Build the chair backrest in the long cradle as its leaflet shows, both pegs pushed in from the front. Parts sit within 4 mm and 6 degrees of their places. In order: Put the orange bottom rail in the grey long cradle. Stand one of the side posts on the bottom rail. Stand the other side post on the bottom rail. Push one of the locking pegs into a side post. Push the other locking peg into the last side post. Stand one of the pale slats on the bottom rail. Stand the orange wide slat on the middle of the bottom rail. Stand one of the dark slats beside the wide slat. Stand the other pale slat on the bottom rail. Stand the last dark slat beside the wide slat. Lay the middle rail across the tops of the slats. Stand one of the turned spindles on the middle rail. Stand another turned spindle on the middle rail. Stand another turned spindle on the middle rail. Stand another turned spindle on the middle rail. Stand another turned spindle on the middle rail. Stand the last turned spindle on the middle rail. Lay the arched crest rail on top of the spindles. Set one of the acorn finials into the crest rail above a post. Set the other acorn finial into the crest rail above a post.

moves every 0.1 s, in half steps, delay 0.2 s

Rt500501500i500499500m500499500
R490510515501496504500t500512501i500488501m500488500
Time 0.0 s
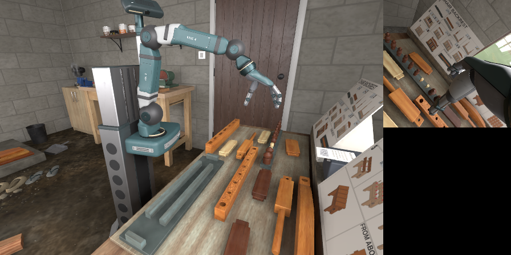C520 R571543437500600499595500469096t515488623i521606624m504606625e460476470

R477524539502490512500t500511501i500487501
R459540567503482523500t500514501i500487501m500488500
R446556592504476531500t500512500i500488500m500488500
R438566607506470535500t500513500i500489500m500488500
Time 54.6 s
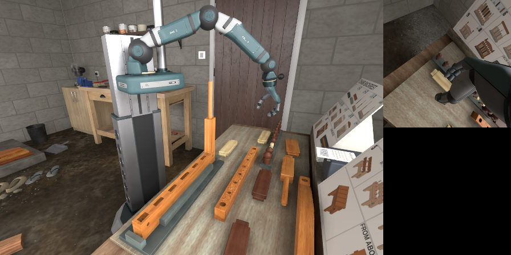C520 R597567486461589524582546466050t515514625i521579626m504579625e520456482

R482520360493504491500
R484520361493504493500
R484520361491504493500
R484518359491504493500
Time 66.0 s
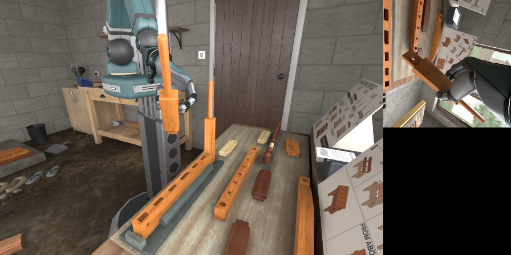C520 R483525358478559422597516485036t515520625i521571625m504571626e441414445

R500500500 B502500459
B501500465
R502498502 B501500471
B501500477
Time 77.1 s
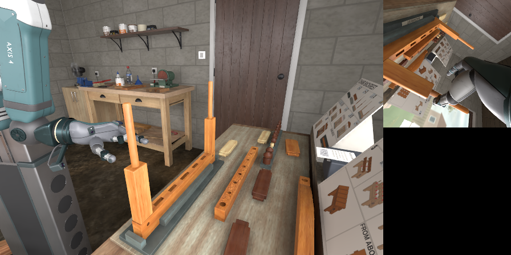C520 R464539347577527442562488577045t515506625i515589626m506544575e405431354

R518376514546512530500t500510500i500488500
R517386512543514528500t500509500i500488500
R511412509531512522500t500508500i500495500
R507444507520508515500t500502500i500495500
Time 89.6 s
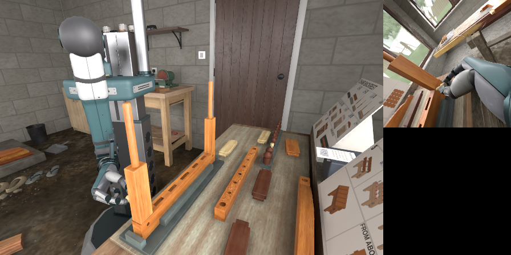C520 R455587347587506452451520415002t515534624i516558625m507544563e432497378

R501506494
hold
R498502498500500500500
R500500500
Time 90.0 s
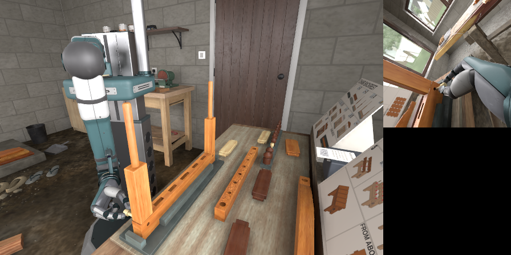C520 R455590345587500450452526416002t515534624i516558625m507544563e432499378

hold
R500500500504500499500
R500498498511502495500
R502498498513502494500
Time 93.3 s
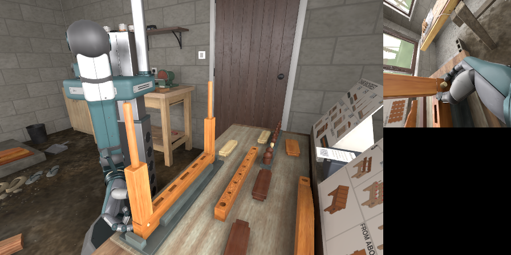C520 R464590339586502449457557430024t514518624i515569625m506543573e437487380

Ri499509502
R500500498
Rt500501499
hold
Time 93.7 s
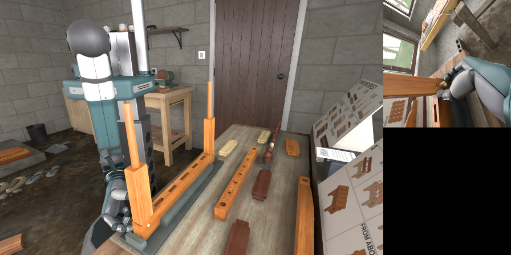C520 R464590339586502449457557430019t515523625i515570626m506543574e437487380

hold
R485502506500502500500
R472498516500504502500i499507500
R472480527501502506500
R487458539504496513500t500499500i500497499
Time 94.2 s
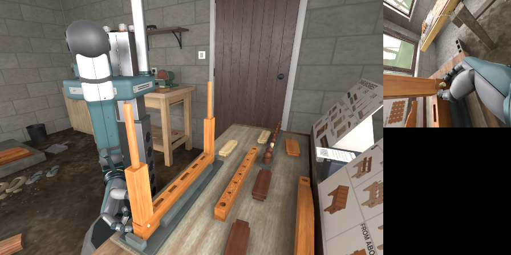C520 R461590341585502448456557430021t515524624i515576627m506543574e436487379

R516454563512482528500t501503500i501489499
R545460587521468543500t500502500i500492499
R562464599524456551500i500494500
R565464603523450553500t500504500i500496499
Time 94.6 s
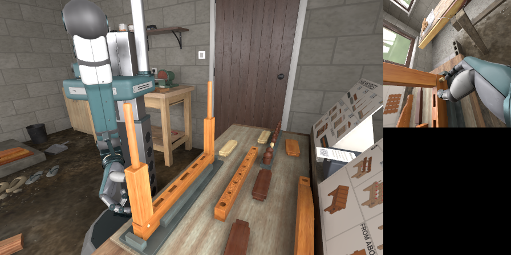C520 R464582354588523459454554430016t515526624i515570625m506543574e439470384

R567466604523446553500t500500501i500498500
R569468602524444551500t501503500i501495499
R566470595520444547500t500499500i500500501
R560474584517448541500i500501500
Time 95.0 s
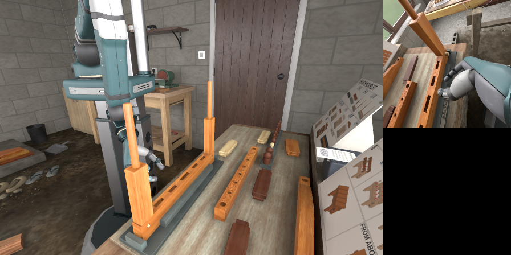C520 R476576376580560498461550422013t515527625i515567625m506543574e445445400

R546480565512460530500
R534486545509472521500
R521492525505484511500
hold
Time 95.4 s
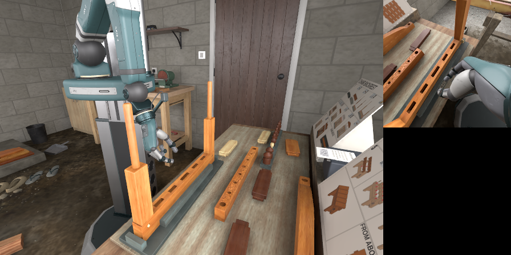C520 R485573390561575526473550417014t515527624i516567625m506543574e446434413

R503500504500498500500
R502500502
B499500499
B494500492
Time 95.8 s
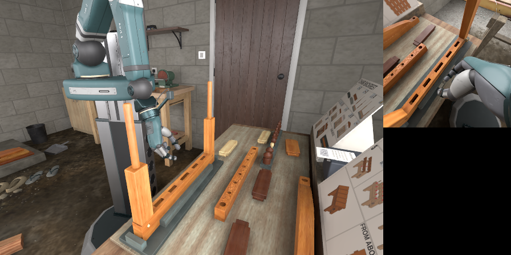C520 R486572392559576528475550417014t515527624i516568625m506543574e447433414

B485500480
B474501464
R498498502 B463502450
B454502439
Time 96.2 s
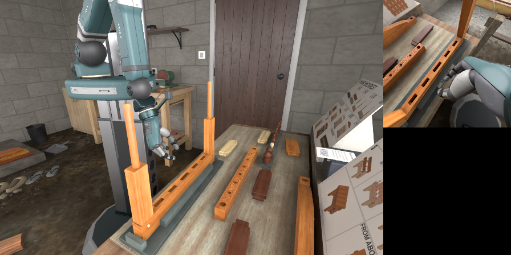C520 R483572393561576525471550418014t515527624i516568625m506543574e445433417

B449503433
R500500500 B446504427
B444504426
B445504429
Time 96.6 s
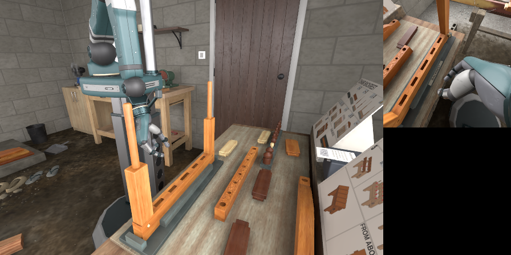C520 R472572398564576512455550426014t515527624i516568625m506543574e440433429

B449503434
B456503442
B464502453
B473501465
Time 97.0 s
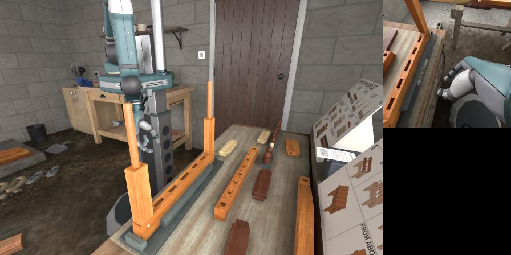C520 R463572406565576499441550436014t515527624i516568625m506543574e438433443

R500500500 B484501480
R502500500 B492501495
B488500511
B473500528
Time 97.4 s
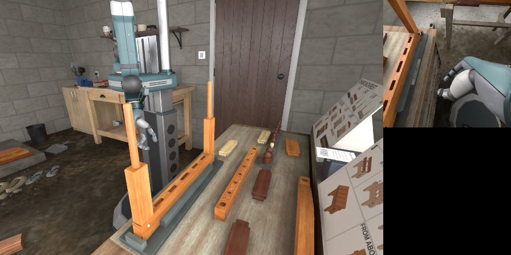C520 R461572410565576494437550440014t515527624i516568625m506543574e438433449

R505498505 B457499541
R507498507 B448498550
B447498552
B453498546
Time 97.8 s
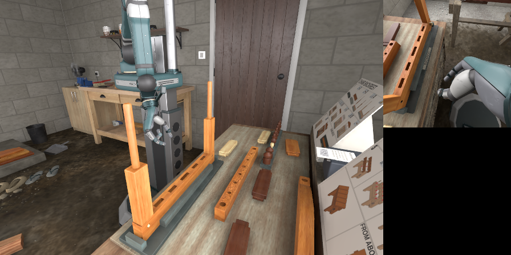C520 R483572427565576501444550434014t515527624i516568625m506543574e456433462

B465499535
B481500520
hold
R495502495
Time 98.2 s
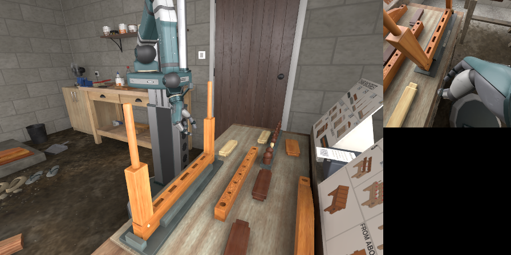C520 R502572445565576508451549428014t515527624i516568625m506543574e471433477

R498500498
hold
hold
hold
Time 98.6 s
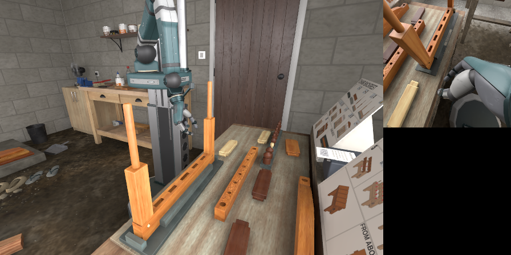C520 R502572444565576508451550428014t515527624i516568625m506543574e471433477

hold
hold
R504500501500498500500
R527500497496484503500
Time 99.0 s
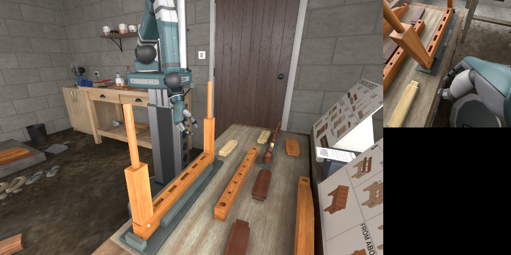C520 R502572444565576508451550429014t515527624i516568625m506543574e471433477

R557500495491464507500
R592498494484444512500
R618498493480432516500
R632498493478426515500
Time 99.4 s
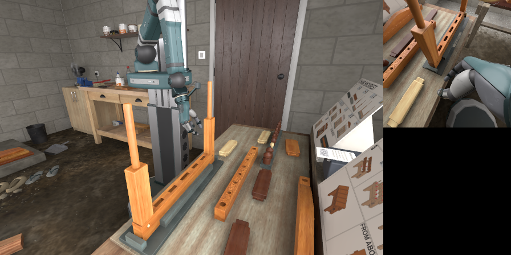C520 R513572443558580518467542416014t515527624i516568625m506543574e476435479

R636498496474424515500
R637498498472426514500
R637498498472428514500
R639498498472428514500
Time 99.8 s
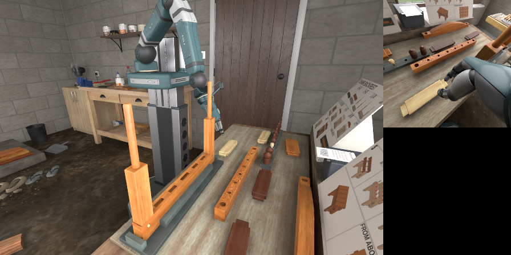C520 R539573442534590528514524404014t515527624i516568625m506543574e487440483

R637500500470430514500
R637500502468432512500
R633500501468434512500
R623502502468442510500
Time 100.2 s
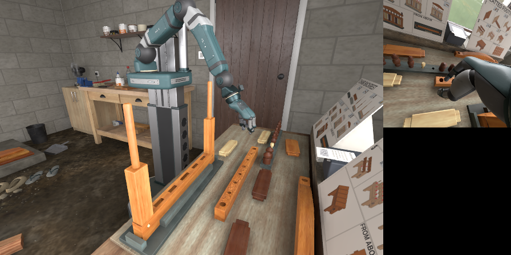C520 R567573441511598519559509419014t515527624i516568625m506543574e498451486

R604508504473450509500
R570522503481466506500
R538530501490482501500
R514522502
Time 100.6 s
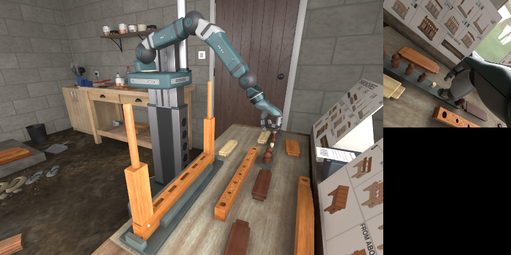C520 R588575441499600502583502445014t515527624i516568625m506543574e506464488

hold
R500500502500500500500
hold
hold
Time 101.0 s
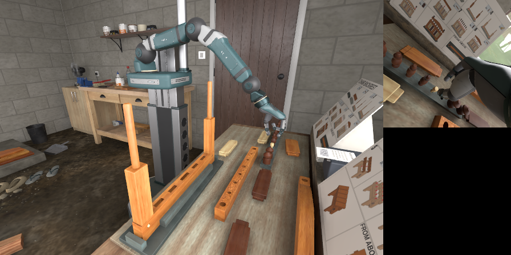C520 R590578441500600500585500447014t515527624i516568625m506543574e507467489

R500524498
R499546496498500498500
R498554498
R500546500
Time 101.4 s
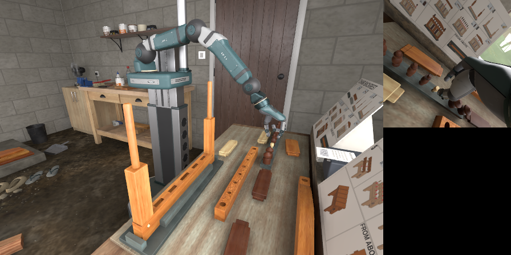C520 R590583441500600500585500447014t515527624i516568625m506543574e508471488

R500528500
hold
hold
Rt500505500i500496500
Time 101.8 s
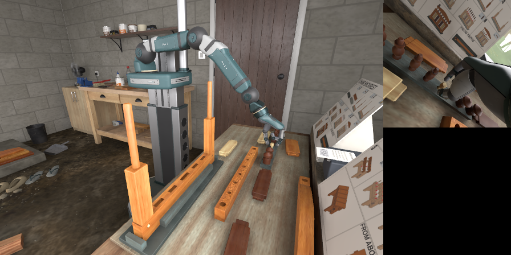C520 R590589441500600499585499447014t515527624i516568625m506543574e509477487

hold
hold
Rt500504500i500496500
Rt500504500i500496500
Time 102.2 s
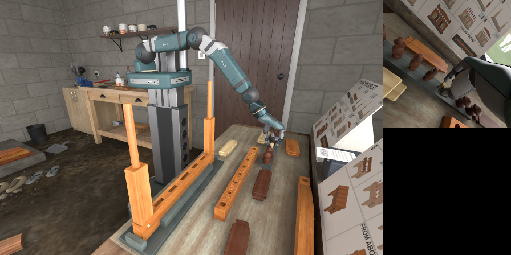C520 R590589441500600499585499447008t515531624i516564625m506543574e509477487

Ri500496500
Rt500504500i500495500
Rt500502499i500498499
Rt501507498i501493498m500500498
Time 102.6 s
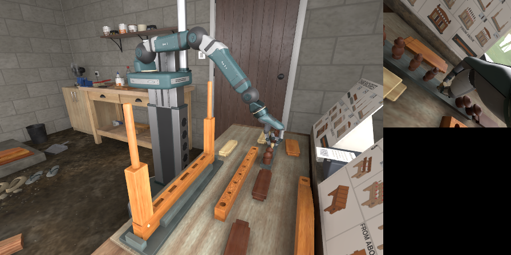C520 R590589441500600499585499447004t515534625i516561626m506543574e509476487

Rt501511496i502489496m500500497
Rt501512496i502488496
Rt501513496i502488496m500500497
Rm500500497
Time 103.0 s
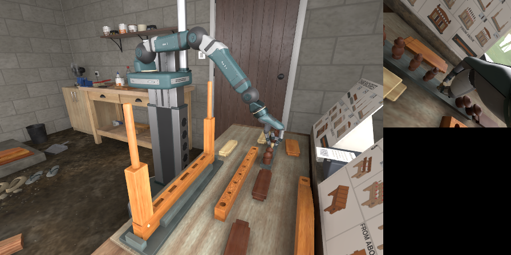C520 R590589441500600499585499447002t515535624i516560625m506544572e509477487

Rm500500497
Rm500500497
R500496500
R498472502500502498500m500500497
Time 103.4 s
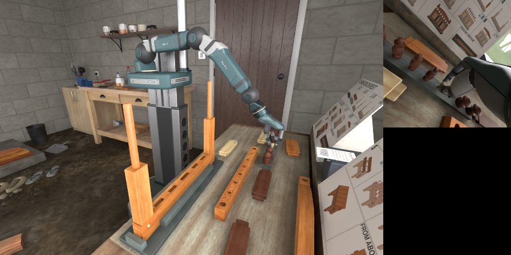C520 R590589441500600499585499447002t515535624i516560625m506544568e509477487

R487448504503506496500
R449452518507522481500m500500497
R411468531511538463500
R388478538514546453500
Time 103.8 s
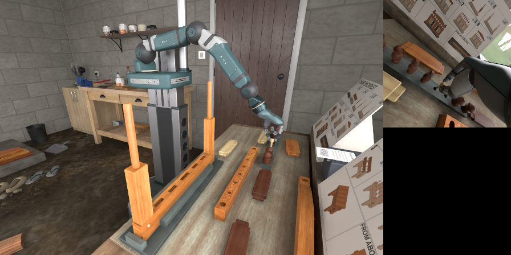C520 R586581442507600501581495441002t515535624i516560625m506544565e507466488

R382484539517548450500m500501498
R382488541519546448500
R384490541519544446500
R384490541519540444500
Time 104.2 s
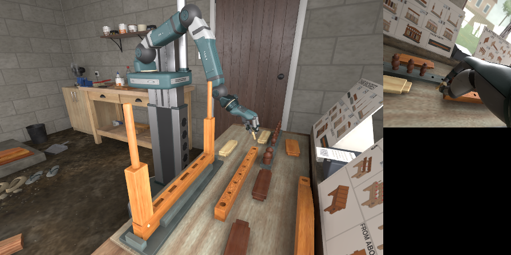C520 R564577450543590504551479417002t515535624i516560625m506545563e500453487

R384492539522538442500
R387498530524538443500
R391504518526538443500
R396514496530540443500
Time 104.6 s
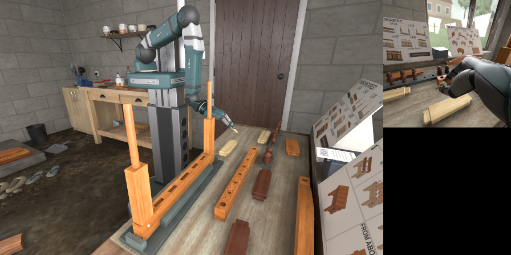C520 R541574458576565499516480403002t515535624i516560625m506545563e499460481

R400524475533542446500
R409536452537544448500
R416544433541546449500
R420550419543546451500
